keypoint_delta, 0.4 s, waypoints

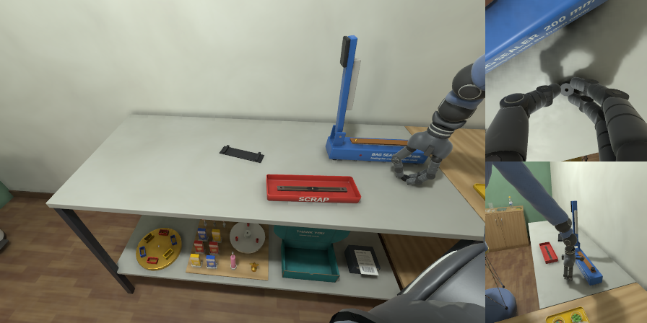R 581 566 580, -5 100 1, 82 5 -58, 14, tips 0 -21 176, 15 17 177, -15 14 178. Camera 591, 0 65 76, 100 0 0

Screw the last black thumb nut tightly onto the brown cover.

R500469500511500493489499509t500506498i500495498m500494498
